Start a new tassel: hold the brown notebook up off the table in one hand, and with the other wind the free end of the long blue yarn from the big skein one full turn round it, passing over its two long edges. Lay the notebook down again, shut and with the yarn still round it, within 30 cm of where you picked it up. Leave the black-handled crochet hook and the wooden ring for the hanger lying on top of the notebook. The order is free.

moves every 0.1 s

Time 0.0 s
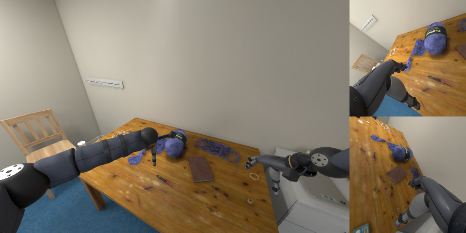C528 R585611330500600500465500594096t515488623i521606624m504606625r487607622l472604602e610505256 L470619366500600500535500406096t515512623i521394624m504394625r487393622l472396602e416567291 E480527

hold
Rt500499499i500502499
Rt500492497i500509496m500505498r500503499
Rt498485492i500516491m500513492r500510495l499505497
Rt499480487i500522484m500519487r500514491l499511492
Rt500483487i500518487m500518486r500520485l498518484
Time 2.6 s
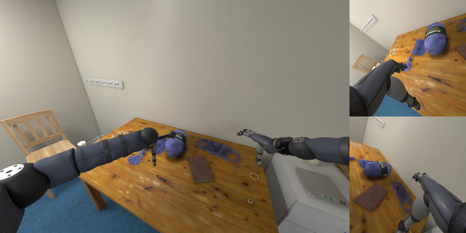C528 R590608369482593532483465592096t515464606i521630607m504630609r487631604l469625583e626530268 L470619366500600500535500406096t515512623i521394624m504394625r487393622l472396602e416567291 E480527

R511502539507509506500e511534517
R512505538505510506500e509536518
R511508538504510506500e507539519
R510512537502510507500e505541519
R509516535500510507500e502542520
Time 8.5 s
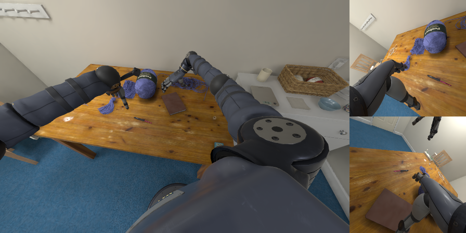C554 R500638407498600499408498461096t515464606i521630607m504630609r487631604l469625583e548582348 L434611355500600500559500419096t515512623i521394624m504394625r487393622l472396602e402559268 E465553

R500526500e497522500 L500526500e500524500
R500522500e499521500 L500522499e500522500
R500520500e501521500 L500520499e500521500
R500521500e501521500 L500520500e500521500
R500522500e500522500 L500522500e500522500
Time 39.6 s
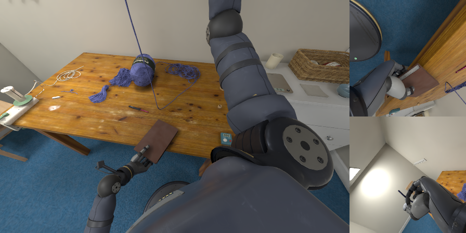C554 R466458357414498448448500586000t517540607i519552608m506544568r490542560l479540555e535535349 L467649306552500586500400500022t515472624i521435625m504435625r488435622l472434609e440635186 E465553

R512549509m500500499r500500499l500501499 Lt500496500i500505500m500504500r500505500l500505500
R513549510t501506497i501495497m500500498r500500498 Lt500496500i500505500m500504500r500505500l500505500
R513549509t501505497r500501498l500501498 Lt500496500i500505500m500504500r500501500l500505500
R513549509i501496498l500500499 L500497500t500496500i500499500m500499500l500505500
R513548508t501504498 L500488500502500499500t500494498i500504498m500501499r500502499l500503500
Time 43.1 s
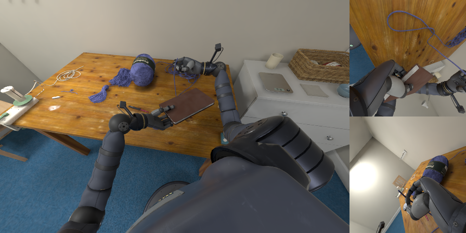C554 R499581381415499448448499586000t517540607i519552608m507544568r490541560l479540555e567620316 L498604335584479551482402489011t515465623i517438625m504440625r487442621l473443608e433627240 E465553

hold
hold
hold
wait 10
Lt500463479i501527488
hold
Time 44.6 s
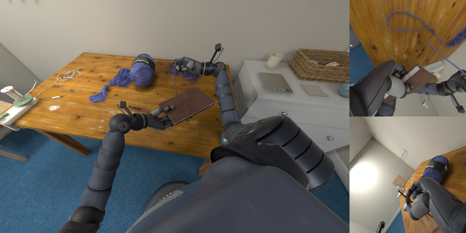C554 R499581381415499448448499585000t517540607i519552608m507544568r490541560l479540555e567620315 L498604335584479551482402489011t515466624i521439625m504440625r487441621l473443608e433627240 E465553

hold
Lt501461479i498522490m500511495
Li497520491r501504499
hold
hold
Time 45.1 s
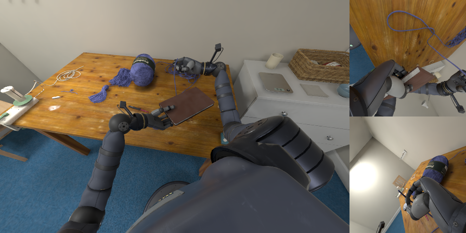C554 R499581381415499448448499585000t517540607i519552608m507544568r490541560l479540555e567620316 L498604335584479551482402489012t513466623i518440625m503440624r487441622l473443609e433627240 E465553

Lt503461479i501524489
hold
hold
Lt504461479i502525488
hold
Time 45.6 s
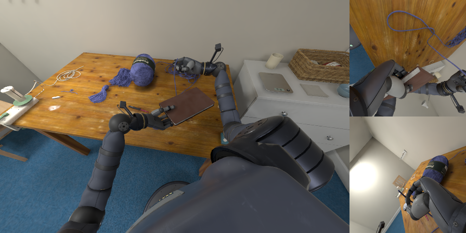C554 R499581381415499448448499586000t517540607i519552608m507544568r490541560l479540555e567620315 L498604335584479551482402489012t513466623i518440625m503440624r488441622l473443609e433627240 E465553

hold
R500497500 L500497500i499522490r500504499
R500490500e498491501 L500490500e500491500
R500483499e498483500 L500482499t504460479i497519492m501510496l499501500e500482499
R500480499e499479499 L500479499t506459478i491512495r500505498e500479499
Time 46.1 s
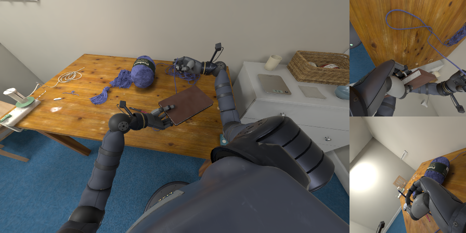C554 R499581381415499448448499585000t517540607i519552608m507544568r490541560l479540555e567621316 L498604335584479551482402489012t512467624i527441625m503440624r487440622l473442609e433628240 E465553

R500483499e499483500 L500483499e501483499
R500490500e499490500 L500490500i494519492l500502500e501490499
R500497500 Lt506462480i496524490m502512495
L500499500i497526489l501501500
Lt505463480i500527488l500499500
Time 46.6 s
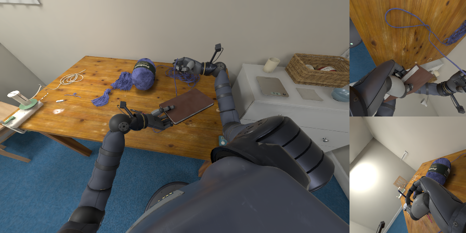C554 R499582381415499448448500585000t517540607i519552608m507544568r490541560l479540555e566621315 L498605335584479551482402490012t515465623i519437625m504439625r487441621l473444609e433627240 E465553

hold
Li497524489l500500499
R505499491
R514500477
R522500463
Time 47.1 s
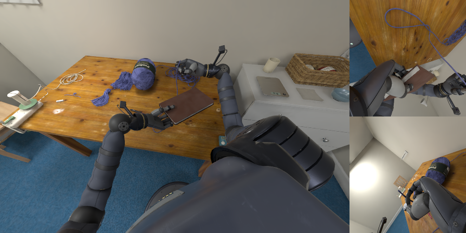C554 R503582374414499448448500586000t517540607i519552608m507544568r490541560l479540555e569622311 L498604335584479551482402490012t515465624i521438625m505439625r487441622l473444608e433627240 E465553

R527500456
R529500453
R529500453 Li499526489l500499501
R529500453i501496498
R529501453t501505497 L500499499
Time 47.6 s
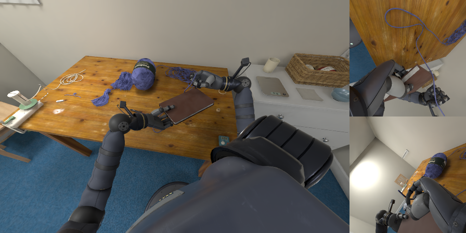C554 R519582350414499449449500586000t517540607i519552608m507544568r490541560l479540555e579628289 L498604335584479551482402489012t515465624i519438625m505439625r487441621l473443609e433627240 E465553

R529500453m500500499r500501499l500501499
R529500453i501495497m500500498r500501498 Li500527488l500501500
R529502453499498500500l500501498
R529504453m500501498e498501456
R526515459500499501500e493500455 Li498525489
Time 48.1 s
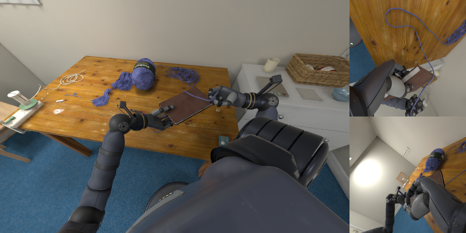C554 R535584325414499449449501586000t518540607i519552608m507544565r490542558l478541553e582629265 L498604335584479551482402489012t515465624i523439625m505439625r487441622l473443609e433627240 E465553

R519531469r499501499e498494452
R512544480e504489458
R505551491e510485469 Li503528488
R499553501i500496498m500499501e516484483 Li504528487r500501500
R494552509r500499501l500500501e513491497
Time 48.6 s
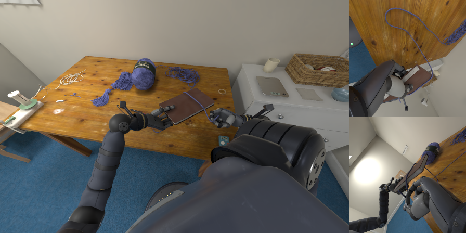C554 R539609319415497448448500585000t517540607i519552608m507544565r490543558l478541552e586623245 L498604335584479551482402489012t515465624i521438625m505439625r487441622l473444609e433627240 E465553

R487542520i501495497 Li500526488
R479526533t501506497m500500499 Li499525489r501504499
R473512542r500501499l501500499
R471504545
R472500546 Li501527488
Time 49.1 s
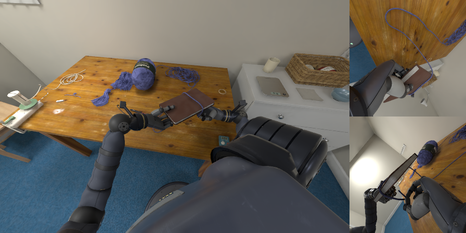C554 R526619339415498447447500585000t518540607i520552608m507544565r490543558l479541552e583628262 L498604335584479551482402489012t515465624i518438625m505439625r487442622l473444609e433627240 E465553

R472499546
R471499546
R471499547 Li499525489r500505498
R471499547
R471499546
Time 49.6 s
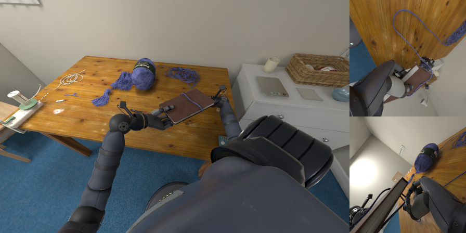C554 R510619364415498447447500585000t518540607i520552608m507544565r490543558l479541552e575630288 L498604335583479551482402489011t515465624i516438625m504440625r487443621l473444609e433627240 E465553

R473493544 Li502528487r500503499
R475483541
R481469531
R489456517 Li498524489r501504499
R496447506t500505497
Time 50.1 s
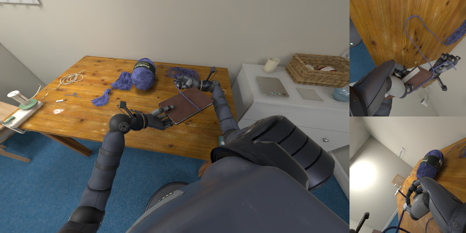C554 R499604381415498448448500585000t518540607i520552608m507544565r490543558l479541552e568625308 L498604335584479551482402489012t516466624i525440625m505440625r487441622l473443609e433627240 E465553

R500444500t500504498i500497498m500500501r500499501l500500501 Li496522490
R506449492502500496500m500500502r500499502 Lt503461479i494520492r501506498
R513456480505500492500l500499502
R519469469507500488500m500500502 Li497523490
R523485462508500486500r500500501
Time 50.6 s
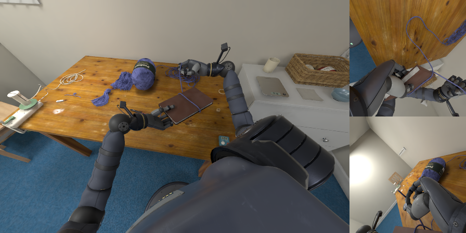C554 R506582371416515449448500585000t517540607i519552608m507544567r490542560l478540554e579618311 L498604335584479551482402489012t516465624i519438625m505440625r487442622l473443609e433627240 E465553

R524496460509500485500t501504497i501496498 Li498525489m500511495
R523500460510499484500t501505497 Li503528487
R521502463510499484500i501495498m500500499r500500499l501500499
R519505467510499484500i501495497 Li499525488
R516507471509499484500m500500498r500501498l500501498
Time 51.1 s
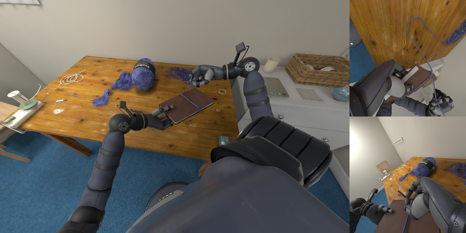C554 R518585352425548455448500586000t518540607i519552608m507544566r490541559l479540553e595614299 L498604335584479551482402489012t516465624i519438625m504440625r488443622l473444609e433627240 E465553

R513510476509499484500
R509511481508499485500
R507510486507499487500r500500499 Li500526488
R505508489506499489500
R504506491505500492500t500505497i500496498
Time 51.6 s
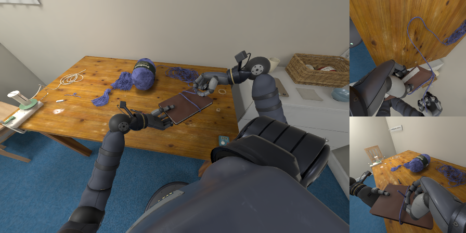C554 R523591344440571463448500585000t518540607i520552608m507544565r490542558l478541552e601611294 L498604335584479551482402489012t516466624i524439625m504440625r488441622l473444609e433627240 E465553

R503504494504500495500t500504498i500497498m500500501r500500501l501500501 Lt503462479i496522490
R501502497m500500502r500499502l501499502
hold
Li501527488
Rm500500501r500500501l500500501
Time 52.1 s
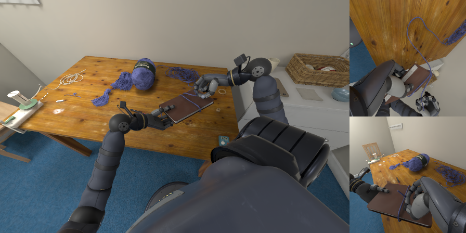C554 R524592343442573464448500585000t517540607i519552608m507544567r490541560l479540554e601611292 L498604335584479551482402489011t516465623i518438625m504440625r488443622l473444609e433627240 E465553

hold
hold
hold
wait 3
Lt502463480i501527488r500503499
hold
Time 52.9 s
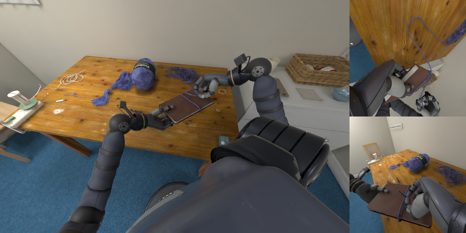C554 R524592343442573464448500585000t517540607i519552608m507544567r490541560l478540555e601611292 L498604335584479551482402489011t516465624i520438625m504440625r487443622l473444609e433627240 E465553

hold
Rt500502498i500499499m500500501r500500501l501500501
Rt500494500i499508500m500500502r500500502l500500502
Rt500486500i498517500r500499505l500500503
Rt500483500i498518500m499500502
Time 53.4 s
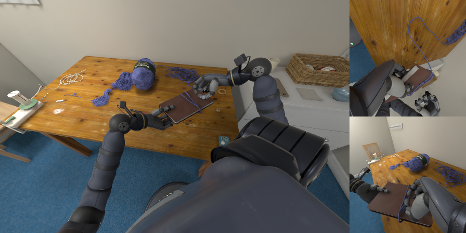C554 R524592343442573464448500585007t517531607i518563608m507544569r490541564l478540557e601611292 L498604335584479551482402489011t516465624i520438625m504440625r487443622l473444609e433627240 E465553

R502496501m499500502r500499503
R506489503m500500505l500500501
R510482505m500500504r500500501
R513476507 Lt501463480i499526489
R514474509 L500505503500500500500
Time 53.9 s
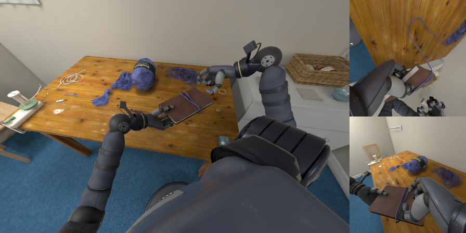C554 R528583346442573465448500585020t517523607i517571608m506544574r490540566l478540558e603607297 L498604335584479551482402489012t516466624i523439625m504440625r487442622l473444609e433627240 E465553

R514475508l501499501 L501514509499500502500e497497505
R512479507 L502522514498500504500i496520492r501506498e490492510
R510482506 L501528517497500506500e492491511
R507488504 L500531518497500506500e494489513
R503495501 L501531518497500506500e493488515
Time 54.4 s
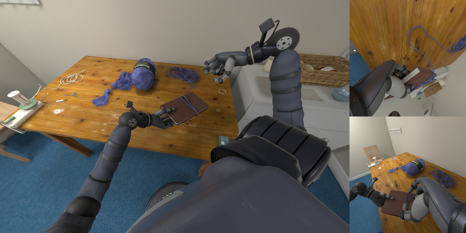C554 R534574349442573464448500585020t517522607i517571608m506544574r490540566l479539559e605600303 L499619344585490551492400495012t516466624i525440625m504440625r488441622l473443609e430623245 E465553

L502531517496500506500e493486517
L502530518496500506500e493484519
L501530517497500506500i495521491m500510496r500507497l501501500e493482520
L501531515497500506500e495481519
L500530511497500506500i496522490l500501500e497483516
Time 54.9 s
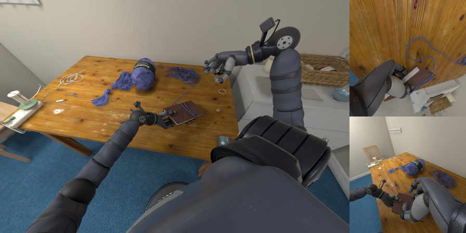C554 R534574349442573464448500585020t517522607i517571608m506544574r490540566l479539559e605600303 L500637353586505551504400502012t515466624i520439625m504440625r487442622l474444609e426614255 E465553

L500526506497499505500i499525489r501505498l499500500e499487513
L500520502498499504500t503462480i501526488e500492509
L500514501498500502500i502527487r501503499l499499500e500494506
L500509499499500501500i499525489
Li498523490
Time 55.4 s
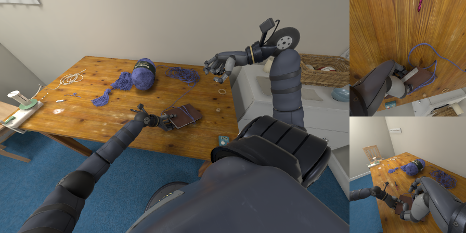C554 R534574349442573464448500585020t517522607i517571608m506544574r490540566l479539559e605600303 L500646354585511552510401505011t514466624i522440625m504440625r487441622l473443609e426609259 E465553

hold
L499499500499500500500i500524489r501507497l501502499
Lt506463480i504527487l500501500
Lt505464482i502526488r501506498
L500500500500500500500t501481493i499512496m500505498r500503499
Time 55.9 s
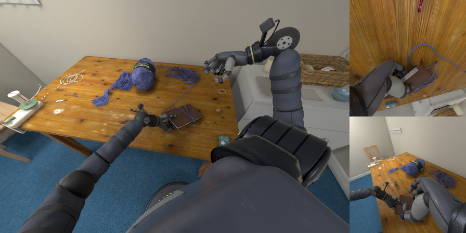C554 R534574349442573464448500585020t517522607i517571608m506544574r490540566l479539559e605600303 L500646354585512552510401506012t514466624i522440625m504440625r488441622l473443609e426609259 E465553

Lt499500500i497500500m499500500r499500500l499500500e497496502
Lt499501500i496498500m500498500r500498500l500498500
Lt499502500i498497500m500497500r500497500l500497500e495494503
L500500499t500502499i499496500m500496500r500496500
Lt500509500i499491500m500492500r501494499l500491500e496494503
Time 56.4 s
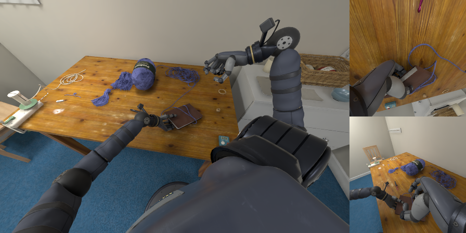C554 R534574349442573464448500585020t517522607i517571608m506544574r490540566l479539559e605600303 L500647354585512552510401506020t513469624i518435626m503435626r487436622l472439610e424607261 E465553

L499500499499500503500t501509500i501489499m500490499r500489499l500486500e494488507
L497499499496500507500i502490499m501491499r501491499l501487499e495483511
L497499498494500509500t502503500i503497500m501494499r500493499l501491499
L496500497494500510500t501501501l500498500
L496500497494500510500i501503501r500499499
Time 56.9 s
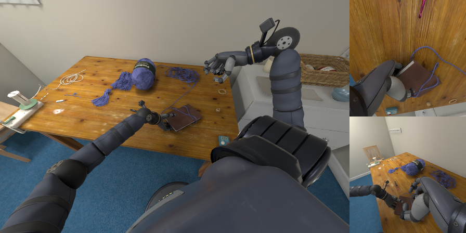C554 R534574349442573464448500585020t517522607i517571608m506544574r490540566l479539559e605600303 L498647353582528550524404514039t515478624i521424625m504424625r488424621l473424609e422599265 E465553

L497500498494500510500i501503500r500502500l500502500
L497501498493500511500i501503500m500503501r500504501l500503500
L497502498493500511500m500504501
L498502498494500510500i500501500m500504501
L497503498494500510500i500502500l500502500
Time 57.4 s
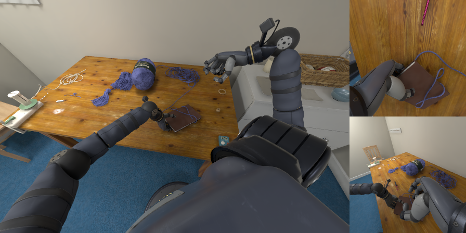C554 R534574349442573464448500585020t517522607i517571608m506544574r490540566l479539559e605600303 L496649352574549546542413525035t515478625i521427626m504428626r488428622l473426609e426593271 E465553

L495504497494500510500
L492503495494500510500
L489502493495500507500
L487500492497500504500
L486500491
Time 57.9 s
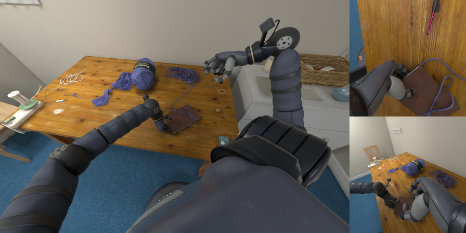C554 R534574349442573464448500585020t517522607i517571608m506544574r490540566l479539559e605600303 L491651349567562541553421532034t515478625i521429626m504429626r488427622l473427609e428590273 E465553

L485500491499500502500
L486494491499500501500i499500500l500499500
L487485492501500499500
L486479492502501497500
L484475491502501497500
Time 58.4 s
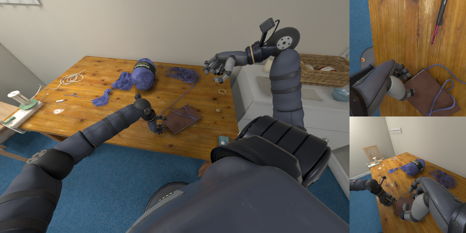C554 R534574349442573464448500585020t517522607i517571608m506544574r490540566l479539559e605600303 L483644344568560542552420531034t515478625i521429626m504428626r488428622l473426609e418588270 E465553

L485475492501500497500
L488479493501500497500
L493486495501500498500
L497494498
hold
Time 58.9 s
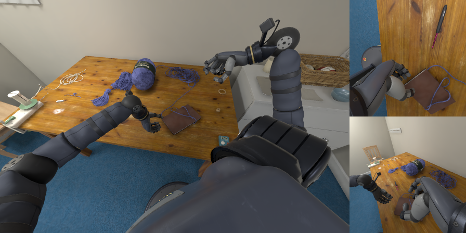C554 R534574349442573464448500585020t517522607i517571608m506544574r490540566l479539559e605600303 L479636341570558543549418530034t515478625i521429626m504428626r488428622l473426609e410586266 E465553

hold
R501501501500500499500t500501500i500499500 L499500498
R508509510500503496500t500505500i500495500 L489498488
R517519521501506493500 L479495478e474496482
R522525527502508491500i501496500 L472494473e469495477
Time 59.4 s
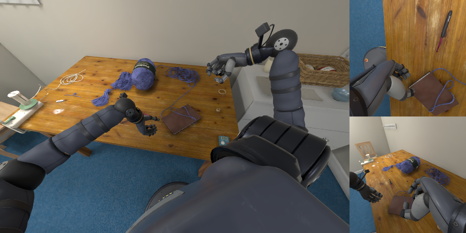C554 R539580356445577468453502588014t517527607i517567608m506544574r490540566l479539559e606600302 L473635335570557543549418529034t515478625i521429626m504428626r488428622l473426609e404585262 E465553

R525528530502509490500 L471493471e469496473
R526530532502509490500t500499499i501498499r500500499 L471493470e470496471
R526530532502509490500t500501498i500496498m500500497r500500497l500500498 L471493470
R526529532502509489500t500498500i500499500m500500501r499500500l500500501 L471494470
R526528532503509489500t500501500i500498500m500500499r500500499l500500499 L471494470
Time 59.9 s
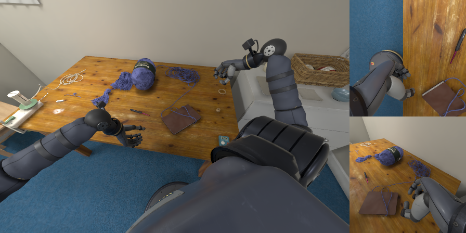C554 R553596374456588479469507595012t517527606i518564607m506543573r490540565l479539559e607599301 L457631318570557543549418529034t515478625i521429626m504428626r488428622l473426609e388583245 E465553

R526529532503509490500t500501501i500502501m500500502r500500502l500500501 L470493470
R525529532502509490500r500500501 L471493470
R525529532502509489500 L471493470
R525529533503509489500 L471494471e483489462
R525529533503509489500 L471494471e485487462
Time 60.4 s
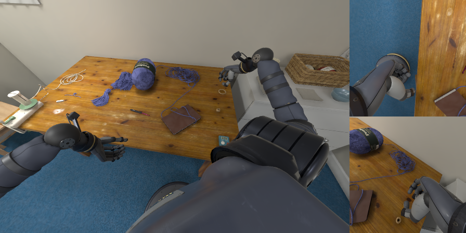C554 R568613392471595489487508599011t517528606i518566608m506544574r490540566l479539559e608596303 L441627302570557543549418529034t515478625i521429626m504428626r488428622l473426609e378580224 E465553

R526529533503509489500 L471493471
R526529533503510490500e500490511 L473494473
R525529533503510490500e499488513 L476494476
R525529533503509490500 L481496480
R524530533503509490500 L486497486
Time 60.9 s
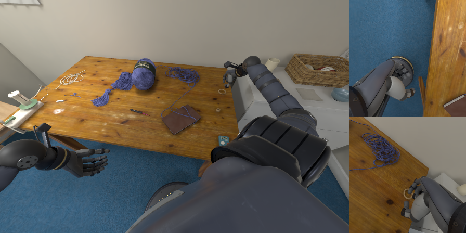C554 R582630410489599496505505600011t517528606i518566608m506544574r490540566l479539559e608590310 L428625288570558543549418529034t515478625i521429626m504428626r488428622l473426609e373574205 E465553

R523531531503509490500 L493498492
R520532528503507491500
R514533520502505494500
R507532511502503497500
R502528505
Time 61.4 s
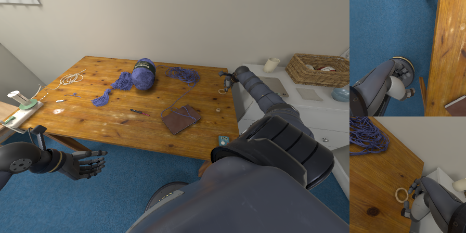C554 R591647421500600499514501599011t517528606i518566608m506544574r490540566l479539559e600592318 L427624287570558543549418530034t515478625i521429626m504428626r488428622l473426609e373573201 E465553

R500521502501501499500
R500511500
hold
hold
L500500500
R499501500
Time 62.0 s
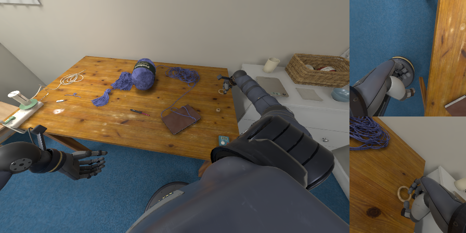C554 R591652421501600500515500599011t517528606i518566608m506544574r490540566l479539559e598595318 L427624287570558543549418529034t515478625i521429626m504428626r488428622l473426609e373573202 E465553

R500511501
R500521502
R500521502
R500516501
R500508500500500500500
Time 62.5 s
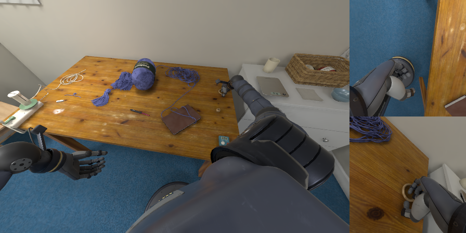C554 R591661422500600500515500599011t517528606i518566608m506544574r490540566l479539559e595599319 L427624287570558543549418530034t515478625i521429626m504428626r488428622l473426609e373573202 E465553

R500502499
hold
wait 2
R500501500
R500502500
R500502500
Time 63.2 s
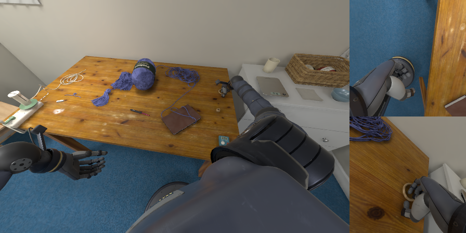C554 R591661422500600500515500599011t517528606i518566608m506544574r490540566l479539559e594599319 L427624287570558543549418529034t515478625i521429626m504428626r488428622l473426609e373573202 E465553

R500503500
Ri499500500
hold
Ri499500501
R500502499
hold
Rt500504500i500497501
Rt500505500i500496501
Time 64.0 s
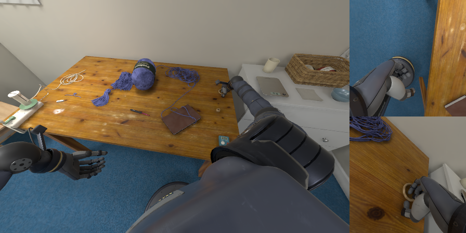C554 R591661422500600500515500599010t517529606i518565607m506544574r490540566l479539559e594599319 L427624287570558543549418529034t515478625i521429626m504428626r488428622l473426609e373573202 E465553

Ri500495500
R500503499i500495500
Ri500495500
Rt500501500
Rt500502500i500496501
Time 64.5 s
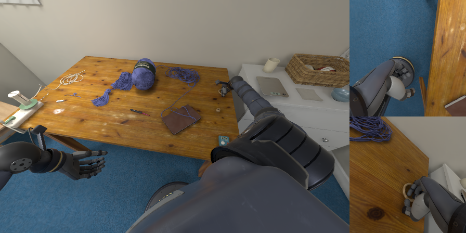C554 R591661422500600500515500599002t517534606i518558607m506543574r490540566l479539559e594599319 L427624287570558543549418529034t515478625i521429626m504428626r488428622l473426609e373573202 E465553

Rt500503500i500496501
Rt500503500i500496500
Rt500503500i500495500
Rt500499499i500499499
Rt501501498i501497498m500500499r500500499l500500499
